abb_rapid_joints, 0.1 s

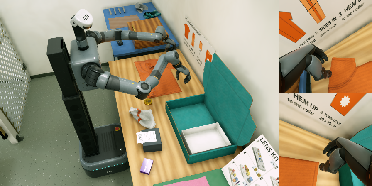R joints 60 30 -56 79 37 -87 76, 684 -83 110, -14 5 -99, 91 -38 -14, 35, tips 17 21 123, 26 73 125, 6 73 124, -15 73 121. L joints 51 50 -46 80 48 -68 42, 714 273 115, -9 -1 -100, -99 -10 9, 35, tips 17 -21 123, 26 -73 124, 6 -73 124, -15 -73 121. Torso joints 637. Base. Camera 154 -1285 1214, 12 72 -69, 97 -23 -6
T_ROB_R: MoveAbsJ [60.1,29.5,-55.7,78.9,37.1,-87.2,76.0], vmax, fine, tool0;
T_ROB_R: g_MoveTo 35.2;
T_ROB_R: Set_thumb [16.5,21.1,123.3];
T_ROB_R: Set_index [25.9,72.6,124.6];
T_ROB_R: Set_middle [5.6,72.9,124.3];
T_ROB_R: Set_ring [-14.9,72.9,121.2];
T_ROB_L: MoveAbsJ [51.1,49.6,-46.0,80.1,48.1,-68.2,42.3], vmax, fine, tool0;
T_ROB_L: g_MoveTo 35.3;
T_ROB_L: Set_thumb [16.9,-20.9,123.4];
T_ROB_L: Set_index [25.9,-72.6,124.3];
T_ROB_L: Set_middle [5.6,-72.7,124.1];
T_ROB_L: Set_ring [-14.9,-72.9,121.0];
Set_torso [636.5];
Set_base [0.0,0.0,0.0];

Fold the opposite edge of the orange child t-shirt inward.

T_ROB_R: MoveAbsJ [60.1,29.6,-55.7,79.1,37.0,-87.2,76.1], vmax, fine, tool0;
T_ROB_R: Set_thumb [16.6,20.8,123.3];
T_ROB_R: Set_index [25.6,72.7,124.6];
T_ROB_R: Set_ring [-14.4,72.1,121.1];
T_ROB_L: MoveAbsJ [50.9,49.7,-45.9,80.3,48.1,-68.2,42.4], vmax, fine, tool0;
T_ROB_L: g_MoveTo 35.2;
T_ROB_L: Set_thumb [17.0,-20.6,123.4];
T_ROB_L: Set_index [25.3,-72.0,124.3];
T_ROB_L: Set_middle [5.6,-72.7,124.0];
T_ROB_L: Set_ring [-14.7,-73.0,120.9];
Set_base [-0.2,0.0,-0.1];
